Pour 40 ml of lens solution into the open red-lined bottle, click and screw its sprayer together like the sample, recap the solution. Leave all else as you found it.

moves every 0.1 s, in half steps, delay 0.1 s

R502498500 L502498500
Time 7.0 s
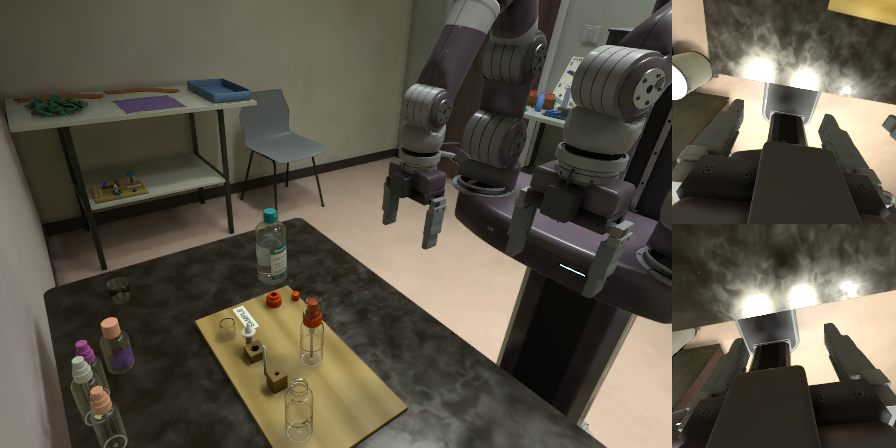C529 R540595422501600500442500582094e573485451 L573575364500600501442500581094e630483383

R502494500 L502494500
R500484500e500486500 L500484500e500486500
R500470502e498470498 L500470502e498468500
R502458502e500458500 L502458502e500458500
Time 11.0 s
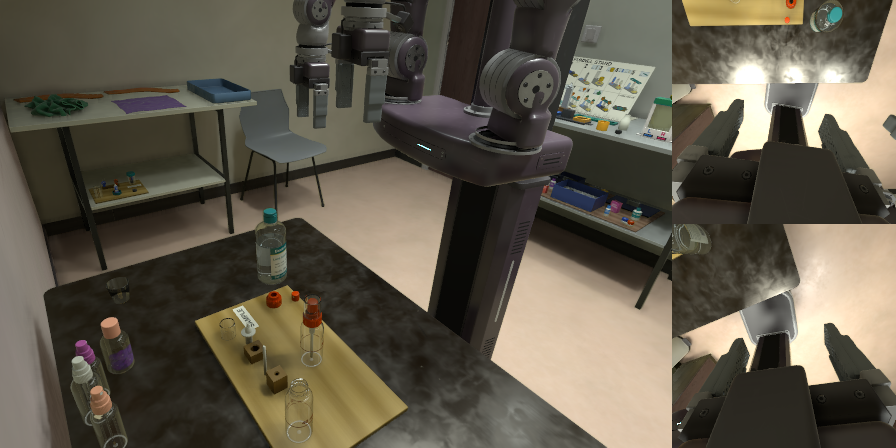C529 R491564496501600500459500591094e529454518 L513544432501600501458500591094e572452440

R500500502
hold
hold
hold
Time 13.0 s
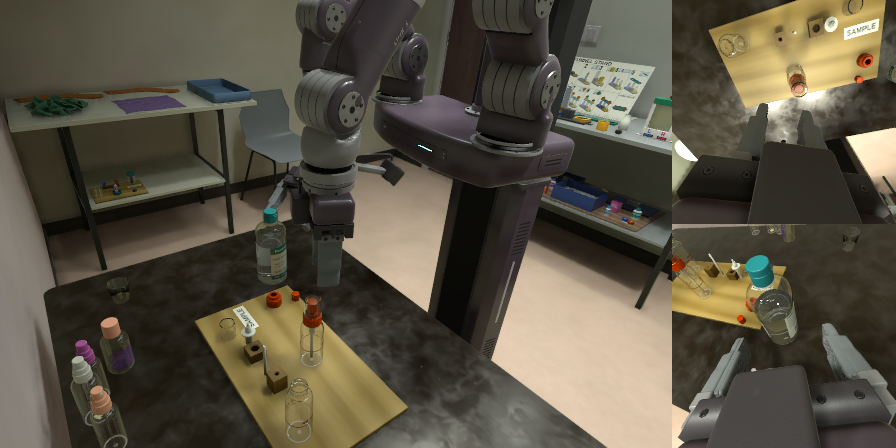C529 R478610451460552425413502548090e496509490 L500587370500600502483498599038e539478404

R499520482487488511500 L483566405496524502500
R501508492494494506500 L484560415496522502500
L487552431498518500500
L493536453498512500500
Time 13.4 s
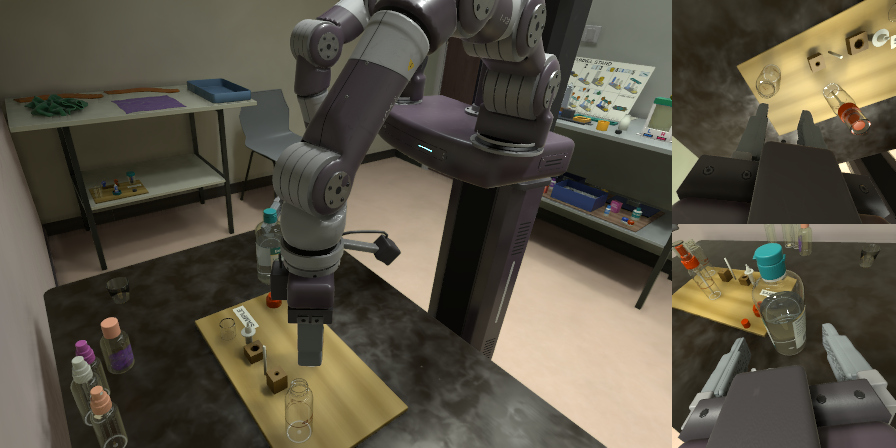C529 R478614447463543418409500541090e493522490 L496601351500600501499499600038e534497390

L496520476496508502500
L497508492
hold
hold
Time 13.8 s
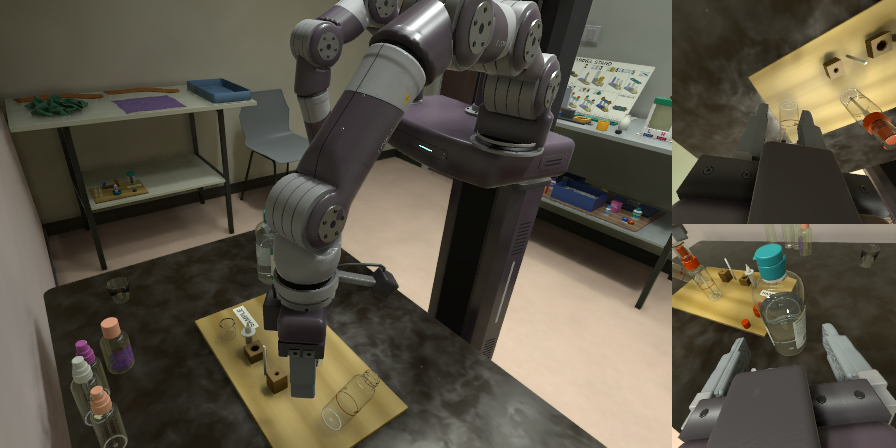C529 R478614447462543418409500541090e493522490 L495606346500600500505500600038e533505386

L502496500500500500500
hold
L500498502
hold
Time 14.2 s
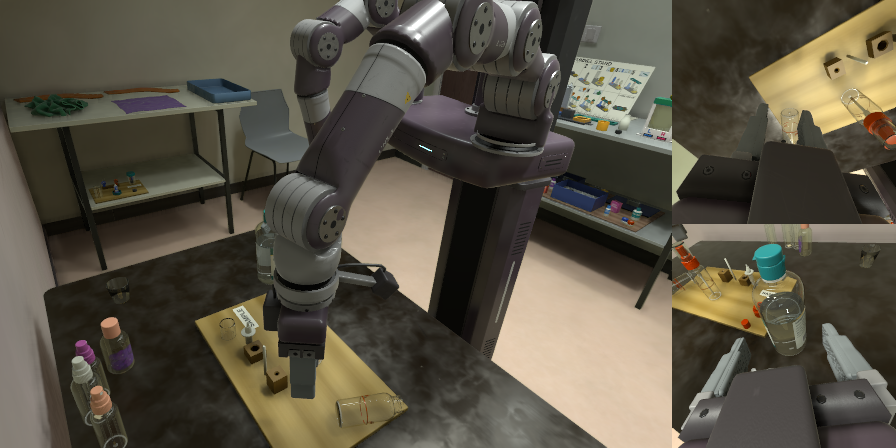C529 R478614447462543418409500541090e493522490 L496606345500600500505500600038e533505386

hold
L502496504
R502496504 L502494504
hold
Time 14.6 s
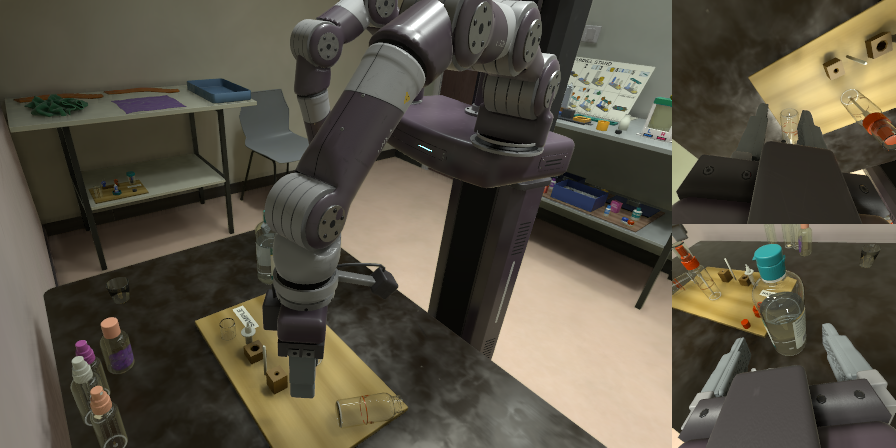C529 R478614447462543418409500541090e493522490 L495605346500600500504500600038e533505386

hold
hold
R498502496 L506500504500498506524
R497504490 L514502507497494514500
R493506481 L525506510496488524500
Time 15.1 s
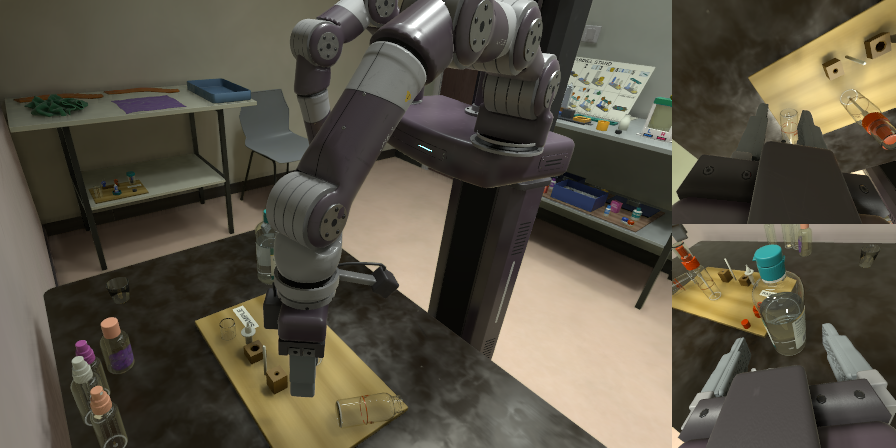C529 R478614447463543418409500541090e493522490 L496605346498600500504500600038e533504386

R488508477 L531510514498486532500
R488510473 L539512515497484538500
R488510473 L543510513495484538500
R488510473 L547512513493484538500
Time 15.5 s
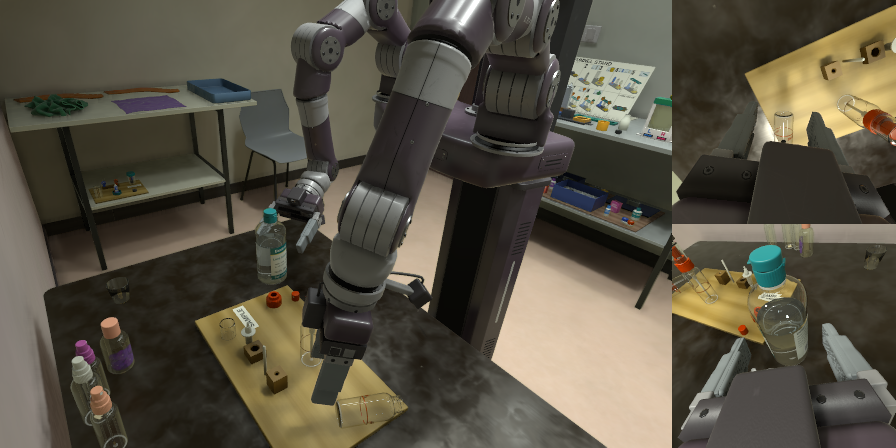C529 R475616441463542418409500541090e494523487 L502608348476597497493502600062e542497385

R486508473 L549514515495484542500
R490508477 L549514517495486542500
R493506485 L547516517495490542500
R495504492 L541520517495492538500
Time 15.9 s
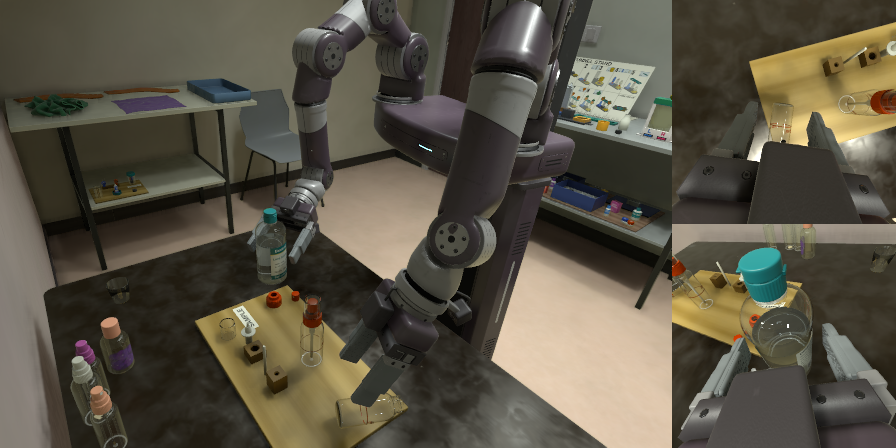C529 R472618435463542418409500541090e495526484 L512611350449585488480502598062e558502390

L529522512496496528500
L517528509497498518500
L504532506
L496534504500500502500
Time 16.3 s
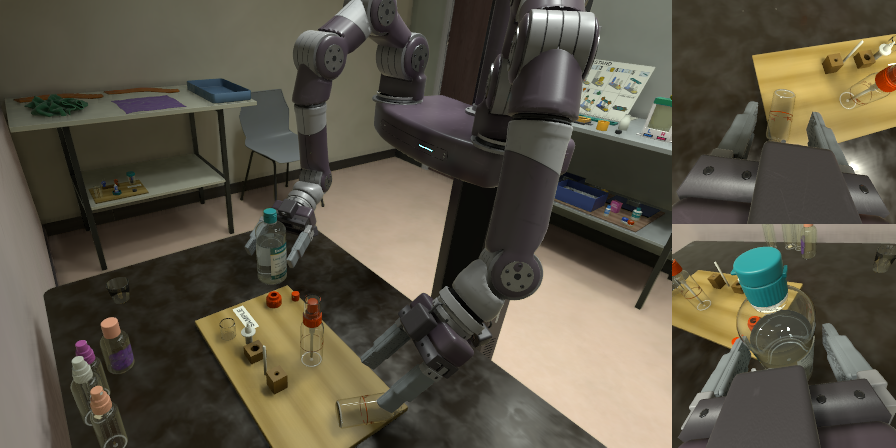C529 R472619434462543418409500542090e495526483 L519616352432571484476500597062e568513391

L494534504500502500500
L494532502
L496528502
L496522502
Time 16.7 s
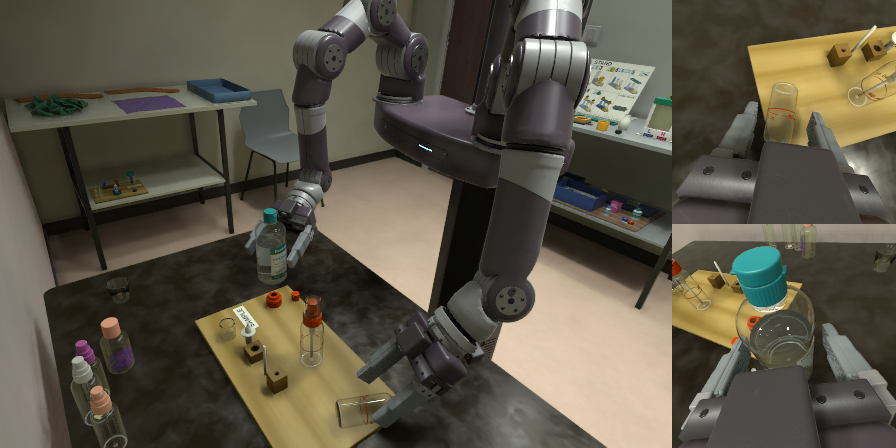C529 R472619434462543418409500542090e495526483 L518624352431571484477500597062e567520390

L498512502500502500500
L498506502
hold
hold
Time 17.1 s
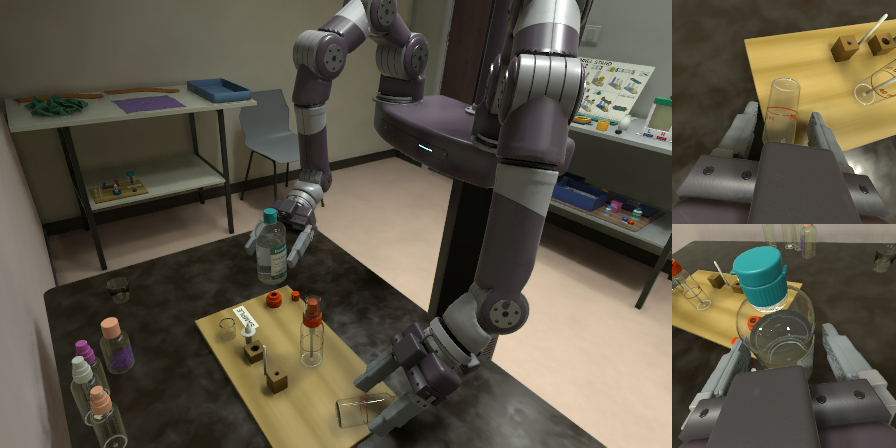C529 R472619434462543418409500542090e495526483 L517628352431571485478499598062e566524389

L502498502
hold
R500498502500500500495 L502498502500500500495
hold
R500498502500500502495 L500498502498500500495
hold
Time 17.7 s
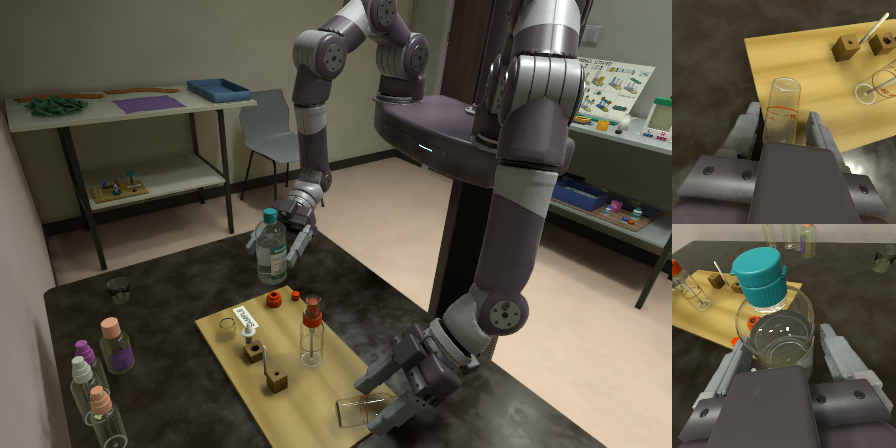C529 R471619434462543418409500542085e495526483 L517628352431571485478499598057e566524389

R502498502498500500495 L500496502500500500495
hold
R502498502500500500495 L502498502500500500495
hold
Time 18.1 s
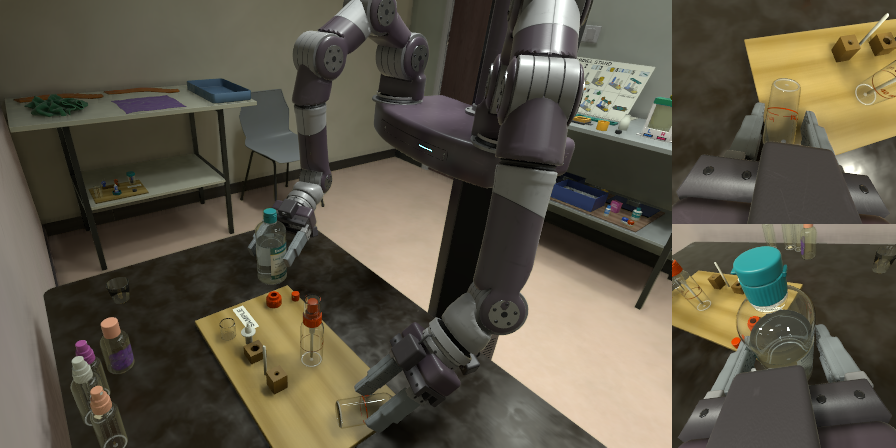C529 R472619434462542417409500542075e495527483 L517628352431571485478500598047e566524389

R500498502500500500495 L502498502500500500495
hold
R500498502500500500495 L500498502500500500495
hold
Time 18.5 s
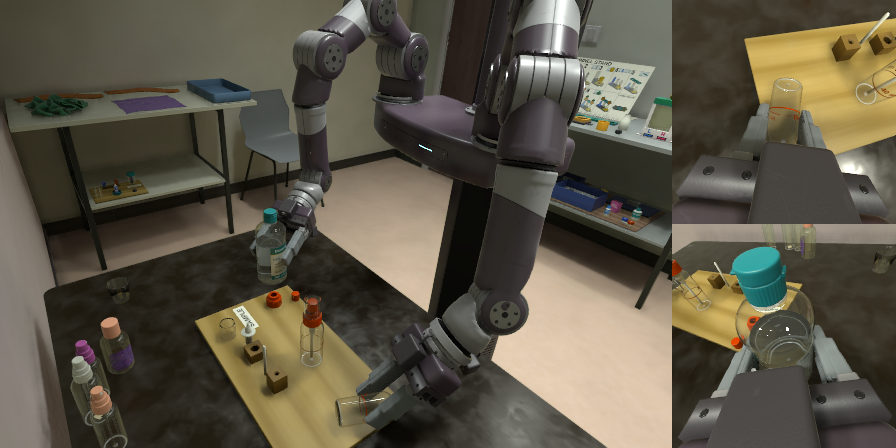C529 R471619434462542418409500542065e495526483 L517628352431571485478500598037e566524389

hold
R502498502500500500495
R502498502500500500495 L500498502500500500495
R502498502500500500504
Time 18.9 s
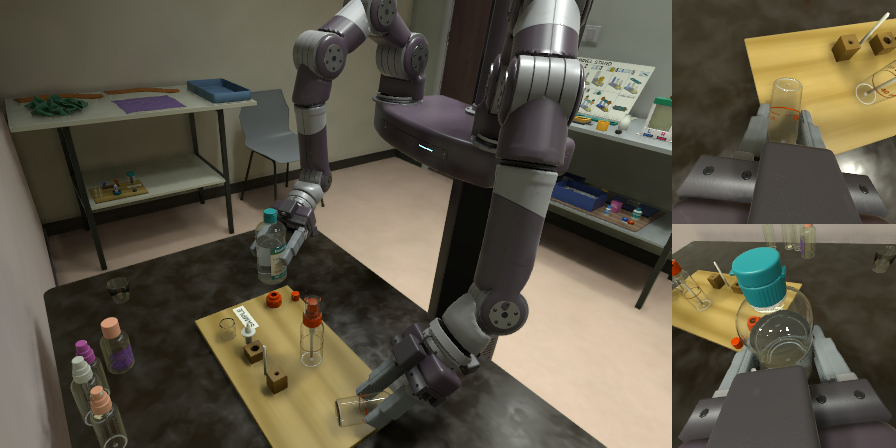C529 R471619434462543418409500542063e495526483 L517628352431571485478500598036e566524389

hold
hold
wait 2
L502494502e498496496
L502486502
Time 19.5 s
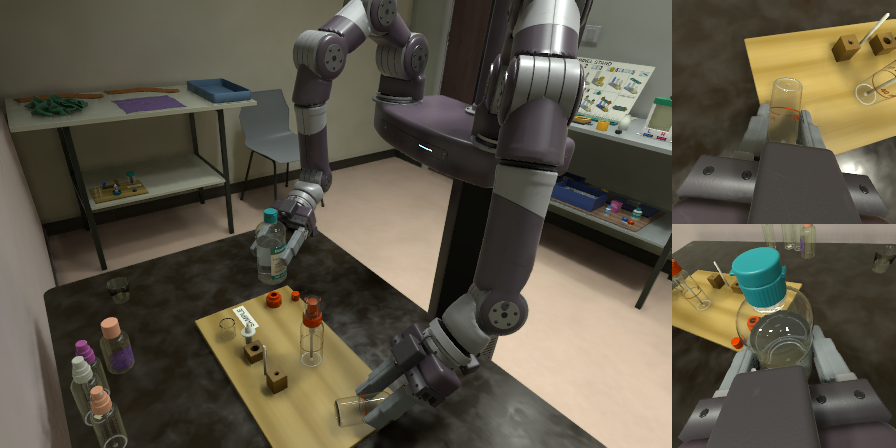C529 R471619434462543418409500542062e495526483 L517628352431571485478499598036e566524389

L502478504502498502500
L501470512506494502500
L502466522514486503500
L503470536526478506500
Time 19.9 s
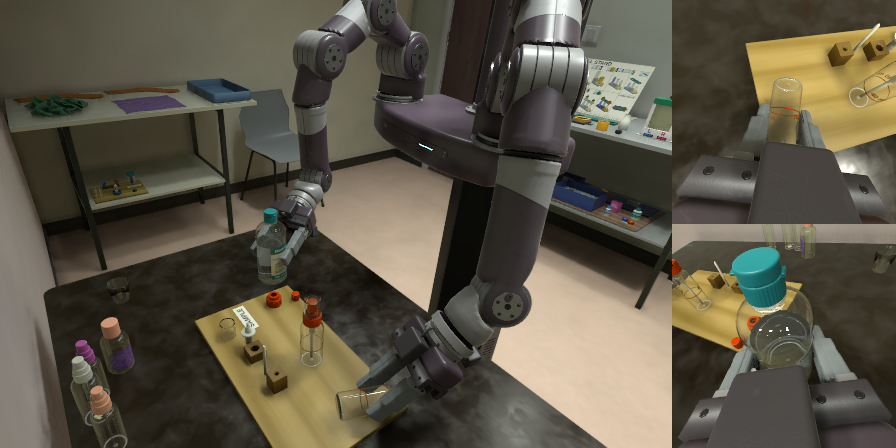C529 R472619434462543418409500542062e495526483 L517624353431571485476497597036e567520389

L505478548537470509500
L506488561545464509500
L505492567551458510500
L505494571553458510500
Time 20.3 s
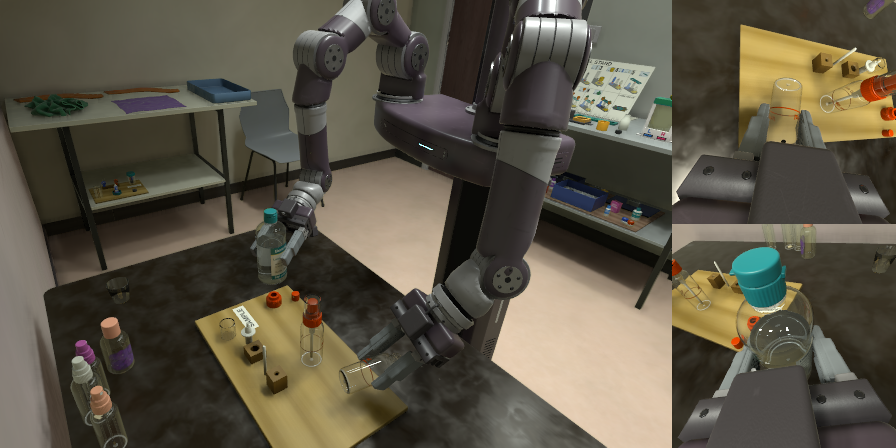C529 R472619434462543418409500542062e495526483 L518619363431571488455471585036e567513392

L503496572555458510500
L497496574556460508500
L493494574556462504500
L487494575558464502500
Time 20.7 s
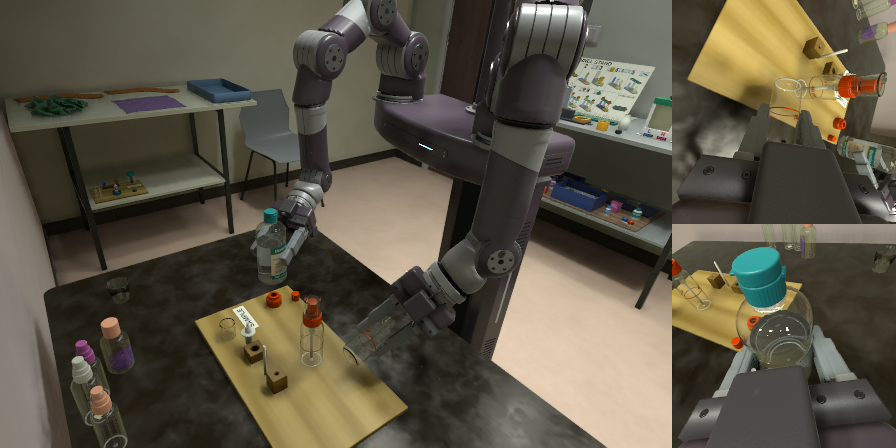C529 R472619434462543418409500542062e495526483 L519619378430571494436440547036e565510394

L485496577560464502500
L482496579560464500500
L481494579560466496500
L479494577559468492500
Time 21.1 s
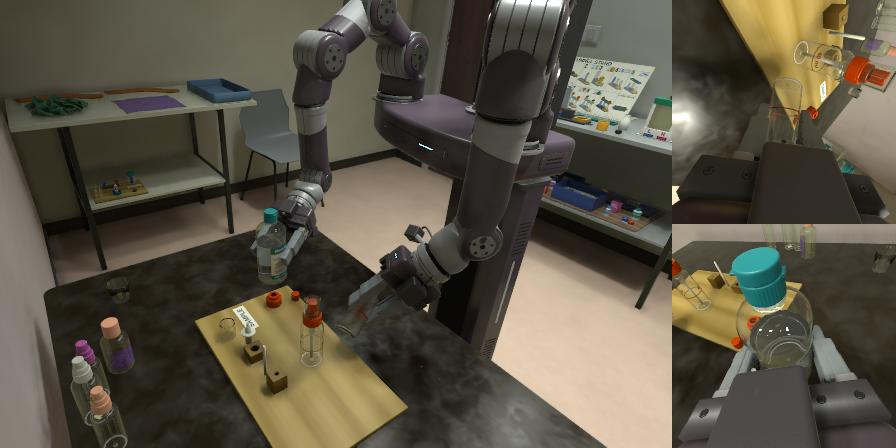C529 R472619434462543418409500542062e495526483 L516618395430571506429430497036e559508395

L477494577561468490500
L471494574559468486500
L465494570557468484500
L461496569557468482500
